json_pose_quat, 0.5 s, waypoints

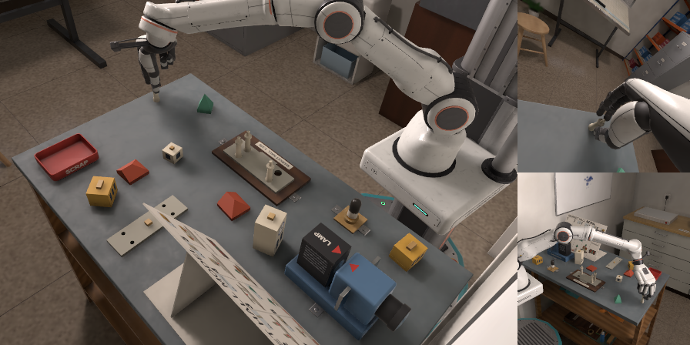R 538 -640 69, 0 1 -100, -27 -96 -1, 25, tips 21 43 177, 34 90 178, 8 89 177, -14 58 93, -30 55 84. Camera 964 373 849, -44 -52 -73, -80 60 6
{"arm": {"position": [0.538, -0.640, 0.069], "rotation": [0.003, -0.990, 0.138, 0.003], "gripper": 0.025, "thumb": [0.021, 0.043, 0.177], "index": [0.034, 0.090, 0.178], "middle": [0.008, 0.089, 0.177], "ring": [-0.014, 0.058, 0.093], "little": [-0.030, 0.055, 0.084]}}

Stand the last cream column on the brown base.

{"arm": {"position": [0.538, -0.640, 0.052], "rotation": [0.003, -0.990, 0.138, 0.002], "gripper": 0.024, "thumb": [0.021, 0.045, 0.177], "index": [0.034, 0.089, 0.178], "middle": [0.009, 0.088, 0.177]}}
